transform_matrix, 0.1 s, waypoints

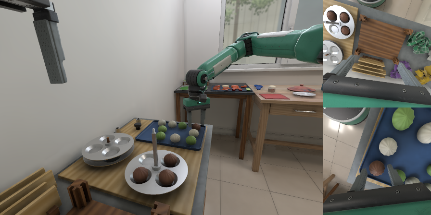R 482 -355 870, -1 0 -100, 87 49 -1, 52. L 639 204 1152, 0 0 -100, 0 100 0, 110. Base. Camera 449 302 1164, 27 -91 -31, -96 -27 -5
right matrix: -0.489 0.872 -0.007 0.482 0.872 0.489 0.000 -0.355 0.004 -0.006 -1.000 0.870; gripper: 0.052
left matrix: -1.000 -0.001 -0.002 0.639 -0.001 1.000 0.002 0.204 0.002 0.002 -1.000 1.152; gripper: 0.110
base: 0.000 0.000 0.000

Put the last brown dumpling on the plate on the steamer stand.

right matrix: -0.495 0.869 -0.004 0.482 0.869 0.495 -0.001 -0.355 0.001 -0.004 -1.000 0.861
left matrix: -1.000 -0.001 -0.001 0.638 -0.001 1.000 0.001 0.204 0.001 0.001 -1.000 1.152
